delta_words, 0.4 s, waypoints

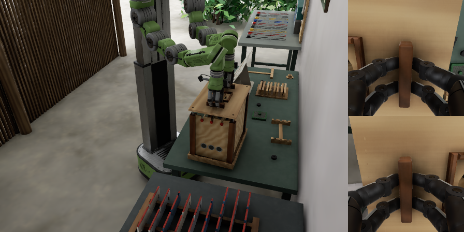R 174 750 1283, 0 100 0, 39 0 92, 9, tips 19 -13 145, 18 12 146, -18 12 146, -18 -13 146. L 256 749 1477, 0 100 1, 39 -1 92, 9, tips 18 11 146, 18 -14 146, -18 -14 146, -18 11 146. Base. Camera 1085, -2 54 84, 100 4 0

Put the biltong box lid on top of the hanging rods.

R down 8 tipaway 0 close 9t500528484i500458470m500457469r500542470 L left 1 down 9 tipaway 0 close 9t500468481i500543468m500544469r500458470 B500499500
